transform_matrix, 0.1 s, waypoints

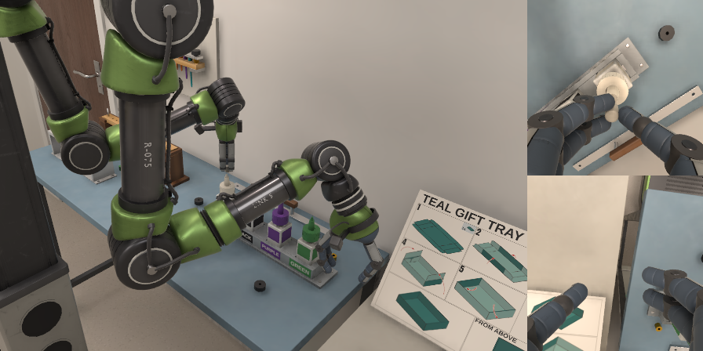R 353 -398 203, 0 0 -100, -21 98 0, 51, tips 0 -35 146, 12 33 146, -12 34 146. L 495 86 196, 0 0 -100, 69 73 0, 4, tips 0 11 145, 12 -9 146, -12 -10 146. Base. Camera -266 -710 804, 65 57 -50, 67 -74 3
right matrix: -0.978 -0.211 -0.004 0.353 -0.211 0.978 0.003 -0.398 0.004 0.004 -1.000 0.203; gripper: 0.051; thumb: 0.000 -0.035 0.146; index: 0.012 0.033 0.146; middle: -0.012 0.034 0.146
left matrix: -0.726 0.688 -0.001 0.495 0.688 0.726 -0.003 0.086 -0.001 -0.003 -1.000 0.196; gripper: 0.004; thumb: 0.000 0.011 0.145; index: 0.012 -0.009 0.146; middle: -0.012 -0.010 0.146
base: 0.000 0.000 0.000

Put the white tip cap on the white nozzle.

right matrix: -0.978 -0.211 -0.004 0.353 -0.211 0.978 0.003 -0.398 0.004 0.003 -1.000 0.203; gripper: 0.052; index: 0.012 0.034 0.146
left matrix: -0.726 0.688 -0.010 0.493 0.687 0.726 0.023 0.088 0.023 0.010 -1.000 0.181; gripper: 0.002; thumb: 0.000 0.010 0.144; index: 0.012 -0.008 0.145; middle: -0.012 -0.010 0.145
